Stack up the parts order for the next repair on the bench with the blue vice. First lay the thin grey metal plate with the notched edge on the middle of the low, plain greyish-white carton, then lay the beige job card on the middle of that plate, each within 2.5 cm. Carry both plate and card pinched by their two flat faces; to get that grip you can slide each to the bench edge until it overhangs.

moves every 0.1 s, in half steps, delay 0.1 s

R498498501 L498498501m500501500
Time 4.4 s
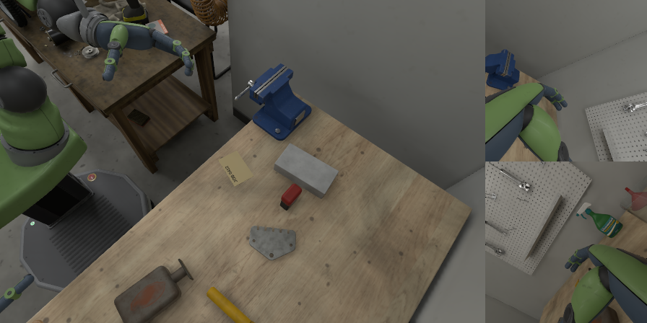C562 R413631245587502549549502413118t515472641i523610644m506610644e295558240 L456590342546496411414473457118t515527641i523390644m506390644e331555424

L506494499502498499500t500495502i500506500m500506500
L520486495503498496500t500489502i500512500m500512500
L546472489507494492500t500489502i500512500m500512500
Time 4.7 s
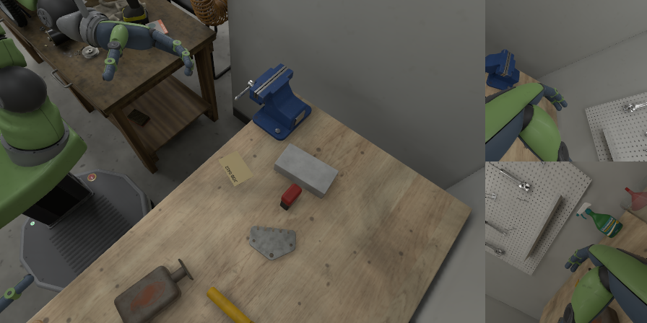C562 R413631245587502549549502413118t515472641i523610644m506610644e295558240 L458590342546497411414474456111t515522643i523396644m506396644e332554423

L575456481514490487500t500492503i500512500m500512500
L601448475519486484500t500490500i500512500m500512500
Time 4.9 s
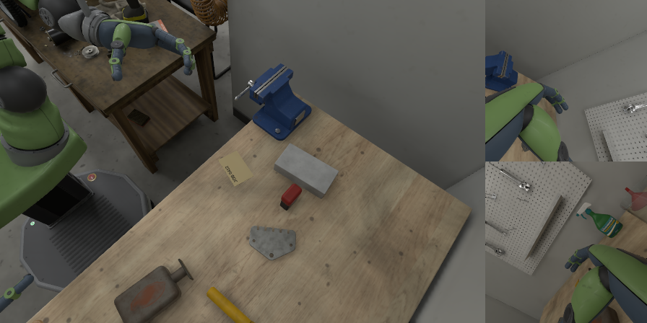C562 R413631245587502549549502413118t515472641i523610644m506610644e295558240 L461588341547497412414476455099t515517643i523402644m506402644e336552419

L616446470521484483500t500492499i500512500m500512500
L623454464523482484500i500511500m500511500
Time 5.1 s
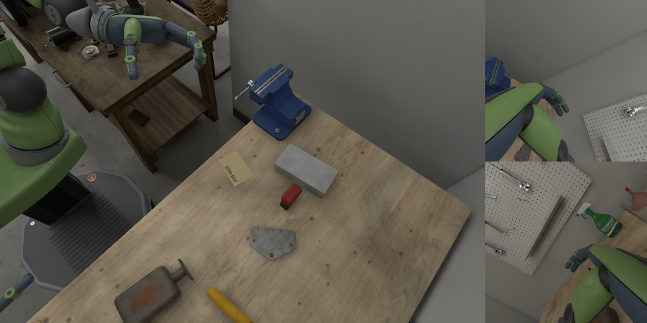C562 R413631245587502549549502413118t515472641i523610644m506610644e295558240 L470584339551500414415484450085t515511645i523410644m506410644e343548412

L627462460524478486500t500495500i500505500m500505500
L627476455528476489500t500492499i500504500m500504500
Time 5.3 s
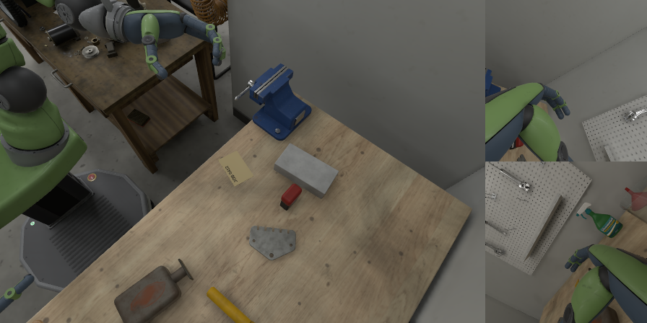C562 R413631245587502549549502413118t515472641i523610644m506610644e295558240 L482580336555504417417491445080t515512646i523417644m506417644e351545404

L628490453528476493500t500491500
L625508450530476497500t500493501i500501500m500501500
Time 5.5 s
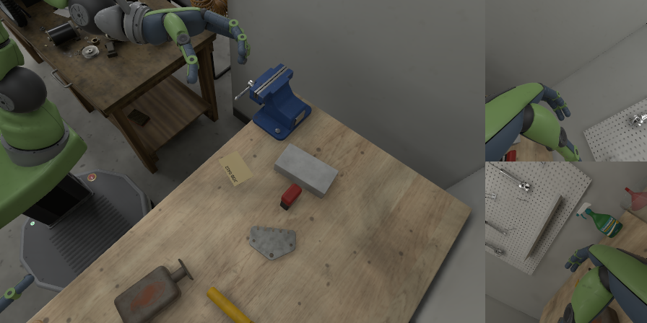C562 R413631245587502549549502413118t515472641i523610644m506610644e295558240 L496578331562510422422500437069t515503645i523419644m506419644e361544399

L621524447530476501500i500506499m500503499
L613542444532476506500t500499500i500500499m501500500
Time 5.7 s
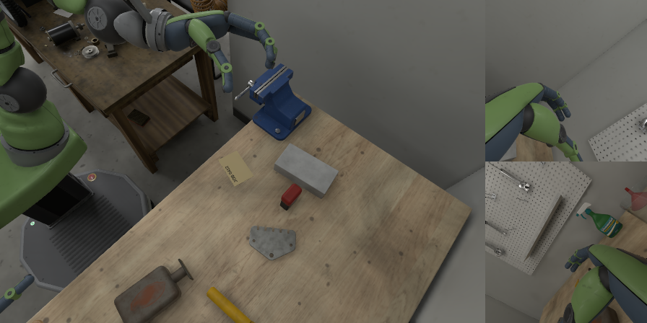C562 R413631245587502549549502413118t515472641i523610644m506610644e295558240 L504579328566515426425505434067t515501645i523419644m506419644e374546397

L605558442533478513500t500497501i500502500m500501500
L593576441535480516500t500500499i500497501m500499501
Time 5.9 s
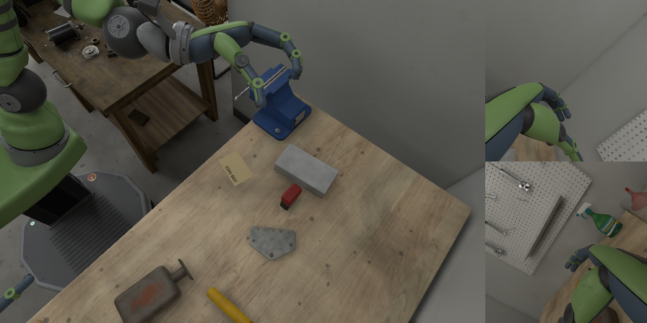C562 R413631245587502549549502413118t515472641i523610644m506610644e295558240 L515583324571523433430509429064t515500645i523421643m506420643e387551396

L581590438534482519500m500499500
L568600438531484523500t500501499m500499500e630572456
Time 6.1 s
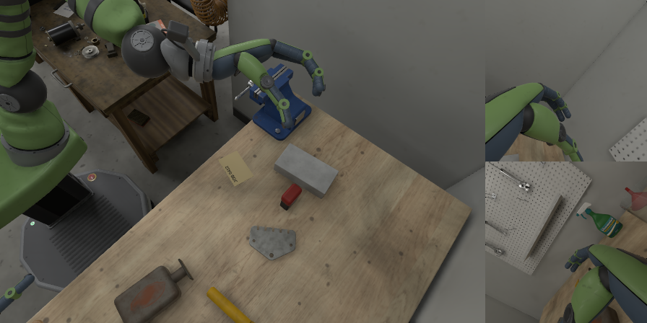C562 R413631245587502549549502413118t515472641i523610644m506610644e295558240 L523591319573533440434513426064t515499645i523420644m506420644e399556394

L557608439530486525500
L544612440529490528500
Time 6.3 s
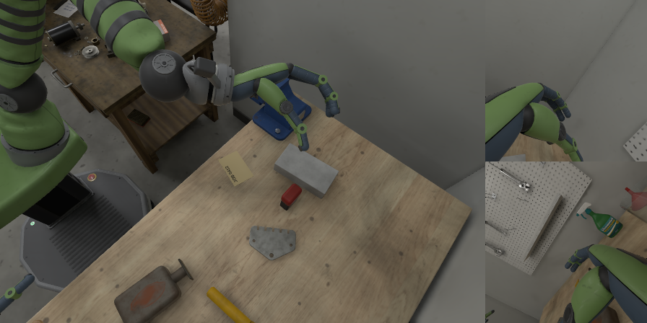C562 R413631245587502549549502413118t515472641i523610644m506610644e295558240 L529600314573543447436515425064t515498645i523419644m506419644e410562390

L534618441528492531500
L521620443527496531500
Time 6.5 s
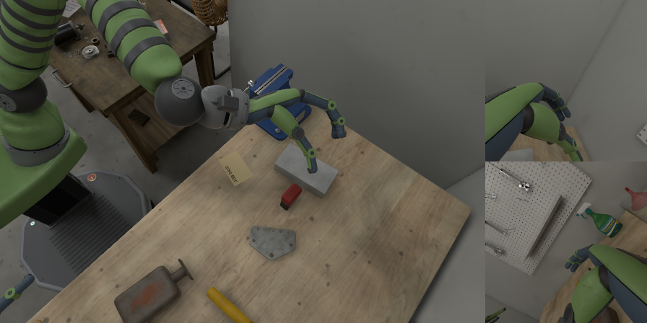C562 R413631245587502549549502413118t515472641i523610644m506610644e295558240 L533611309570554453437517424064t515498645i523419644m506419644e417568384

L512622443523496533500
L504624445521500534500
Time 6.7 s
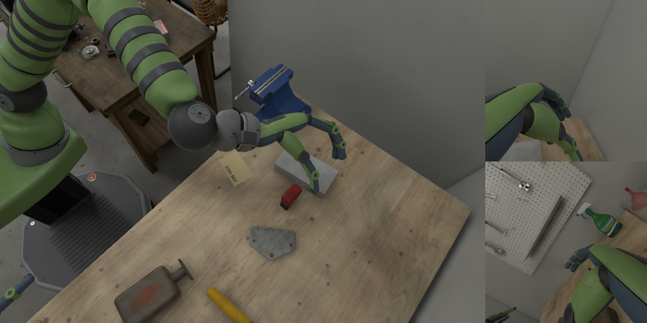C562 R413631245587502549549502413118t515472641i523610644m506610644e295558240 L535622304565564459436516424064t515498645i523419644m506419644e423573379

L497624444521500534500e559572438
L489624445519504535500e553574440
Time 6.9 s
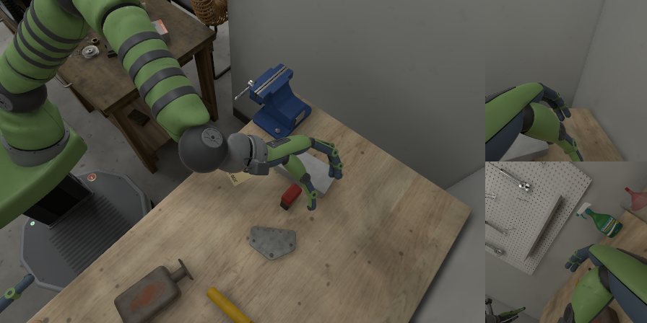C562 R413631245587502549549502413118t515472641i523610644m506610644e295558240 L535633300558573463435514425064t515498645i523419644m506419644e428579373

L483624446518506536500e548574443
L476620447515506535500e539570443
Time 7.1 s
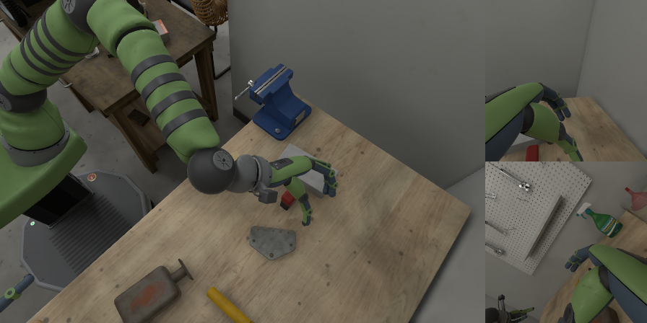C562 R413631245587502549549502413118t515472641i523610644m506610644e295558240 L534645295550580468433512427064t515498645i523419644m506419644e432585369

L473614449514508533500e535570445
L474598457511506528500
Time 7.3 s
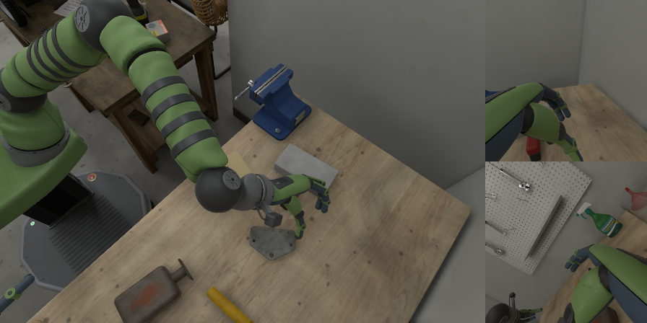C562 R413631245587502549549502413118t515472641i523610644m506610644e295558240 L531658290538588471430507429064t515498645i523419644m506419644e435591364

L480574468509506522500
L486542480504504513500
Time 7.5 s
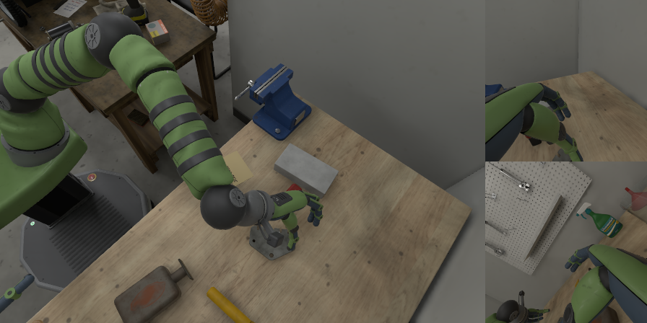C562 R413631245587502549549502413118t515472641i523610644m506610644e295558240 L529666287531591473428503430064t515498645i523419644m506419644e437596361

hold
L495504498
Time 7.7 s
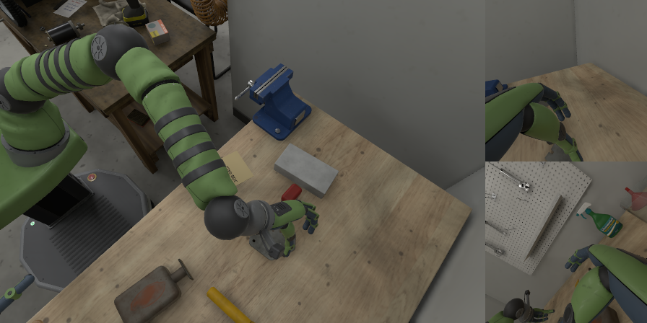C562 R413631245587502549549502413118t515472641i523610644m506610644e295558240 L528668286528592474428502431064t515498645i523419644m506419644e438597359

hold
hold
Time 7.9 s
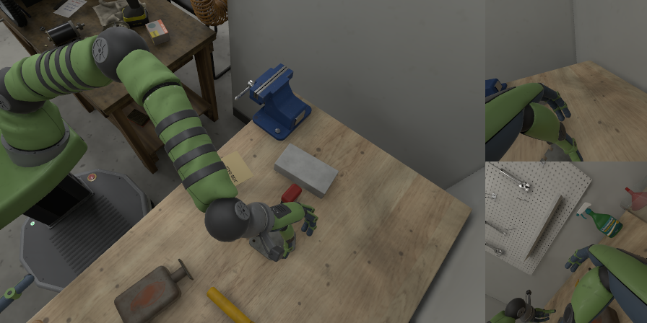C562 R413631245587502549549502413118t515472641i523610644m506610644e295558240 L528669285528592473428502431064t515498645i523419644m506419644e438597359

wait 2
L498496501
L496494502
hold
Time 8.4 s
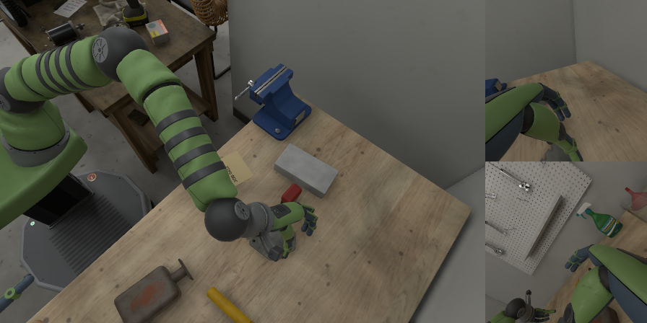C562 R413631245587502549549502413118t515472641i523610644m506610644e295558240 L528669286528592473428502431064t515498645i523419644m506419644e438597359

hold
hold
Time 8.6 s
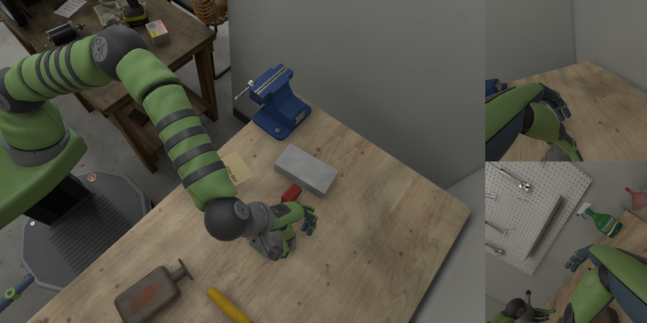C562 R413631245587502549549502413118t515472641i523610644m506610644e295558240 L528668286528592473428502431064t515498645i523419644m506419644e438597360

hold
L499506498
L501518493
L504540489
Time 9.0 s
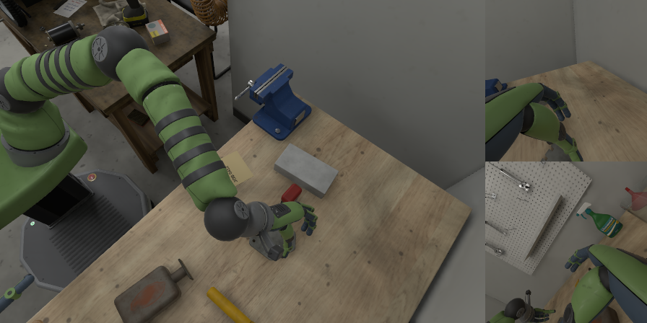C562 R413631245587502549549502413118t515472641i523610644m506610644e295558240 L528670285528592473428502431064t515498645i523419644m506419644e438598359

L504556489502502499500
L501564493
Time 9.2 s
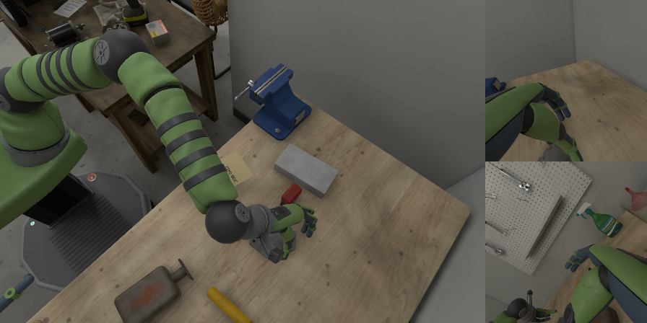C562 R413631245587502549549502413118t515472641i523610644m506610644e295558240 L528673284528592474428502431064t515498645i523419644m506419644e439600358

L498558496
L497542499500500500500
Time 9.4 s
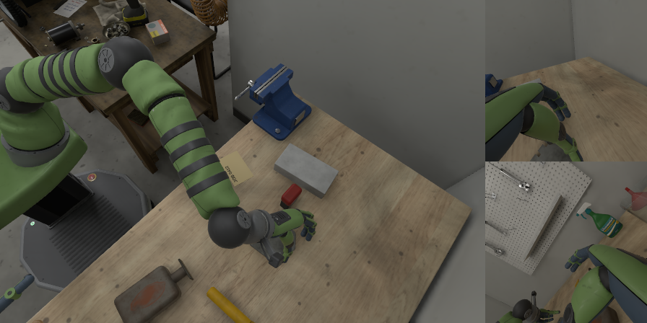C562 R413631245587502549549502413118t515472641i523610644m506610644e295558240 L529680284528593474427503432064t515498645i523419644m506419644e440603357

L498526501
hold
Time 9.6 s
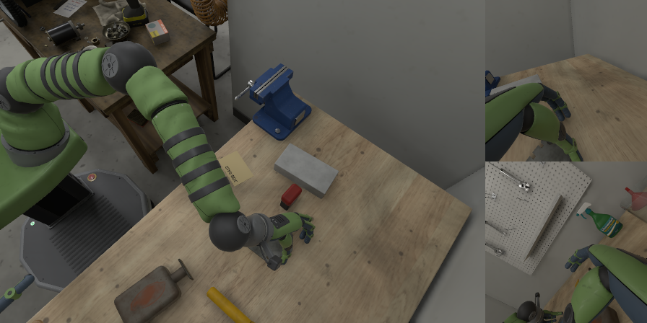C562 R413631245587502549549502413118t515472641i523610644m506610644e295558240 L529683284527593474427502432064t515498645i523419644m506419644e440604356

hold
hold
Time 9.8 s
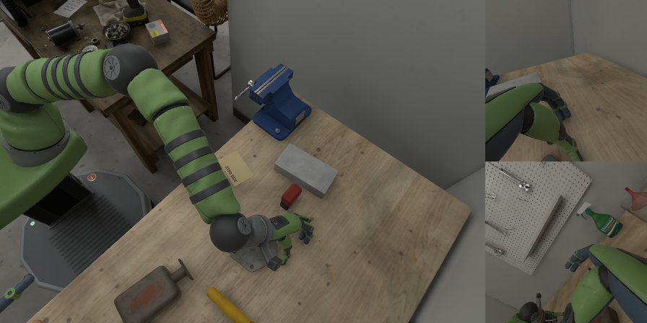C562 R413631245587502549549502413118t515472641i523610644m506610644e295558240 L529683284528593474427502432064t515498645i523419644m506419643e440604356

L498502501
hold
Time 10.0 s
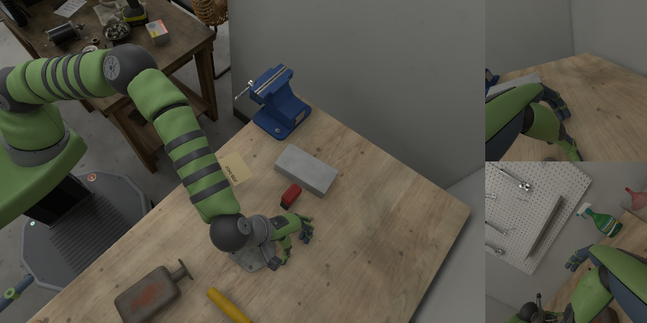C562 R413631245587502549549502413118t515472641i523610644m506610644e295558240 L529683284528593474427503432064t515498645i523419644m506420643e440604356

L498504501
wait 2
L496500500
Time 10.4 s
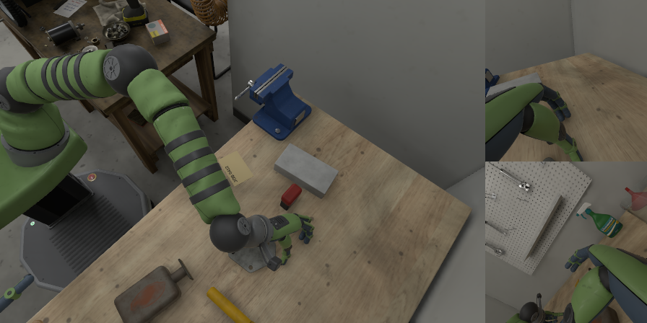C562 R413631245587502549549502413118t515472641i523610644m506610644e295558240 L529683284528593474427503432064t515498645i523419644m507420643e440604356

L495494498t499500500i500501500m499499502
L488484495498504501500
L479474488498506501500m499500501
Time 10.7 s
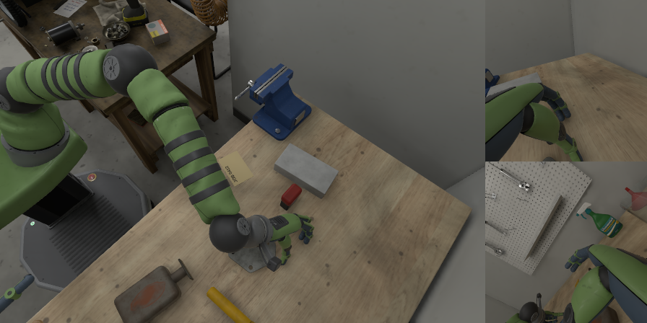C562 R413631245587502549549502413118t515472641i523610644m506610644e295558240 L528682283527593474426503432064t515498645i523420644m506419645e440604356

L461472479498510501500
L447474470501512502500m500501499
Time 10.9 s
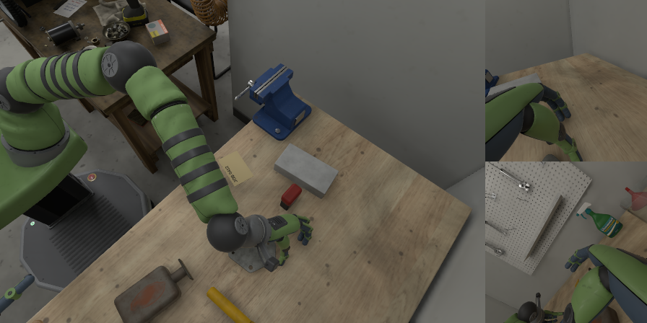C562 R413631245587502549549502413118t515472641i523610644m506610644e295558240 L526680282527592473425502434064t515498645i523420644m506419645e439602357

L439488463501514502500
L442498464501514502500
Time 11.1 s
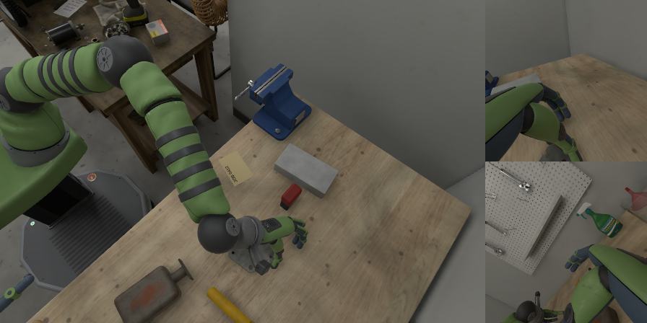C562 R413631245587502549549502413118t515472641i523610644m506610644e295558240 L520679278525593472422502438063t515498645i523420644m506420644e438599357

L453508472500512500500
L467510483500508500500
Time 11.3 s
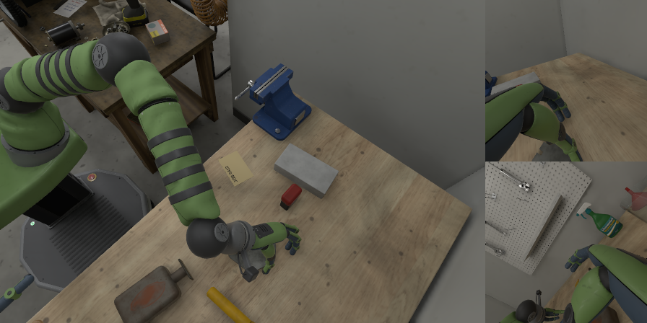C562 R413631245587502549549502413118t515472641i523610644m506610644e295558240 L516680276524593471420502440063t515498645i523420644m506420644e438598357

L482508491
L491508495
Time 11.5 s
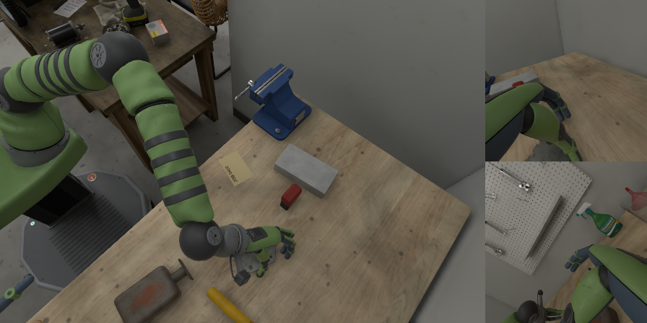C562 R413631245587502549549502413118t515472641i523610644m506610644e295558240 L514681275524593471419502441063t515498645i523420644m506420644e438598357

L496510500
L496512502
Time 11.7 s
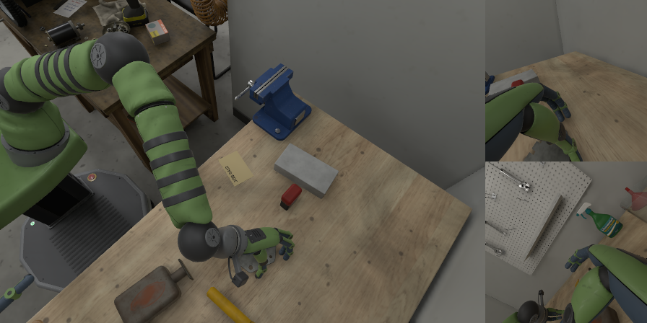C562 R413631245587502549549502413118t515472641i523610644m506610644e295558240 L514682275523593471419502441063t515498645i523420644m506420644e438598357

L492508506
L482502509
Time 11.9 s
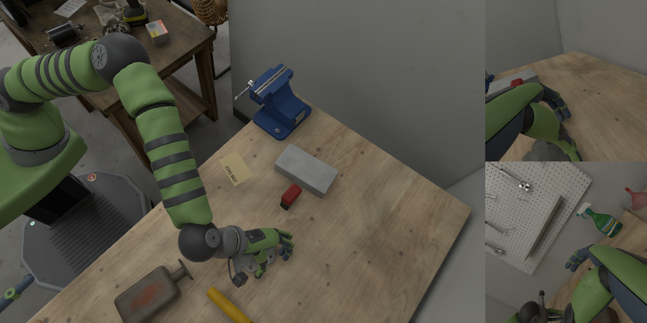C562 R413631245587502549549502413118t515472641i523610644m506610644e295558240 L514683275523593471419502441063t515498645i523420644m506420644e438598357

L462498519501502502500e498484523
L441498529501504502500
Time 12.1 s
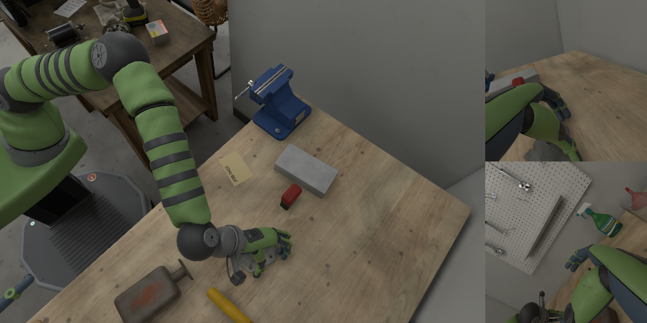C562 R413631245587502549549502413118t515472641i523610644m506610644e295558240 L512683276523593471419502441064t515498645i523420644m506419644e437597358

L417498541503504501500m501501500
L401498544503504501500
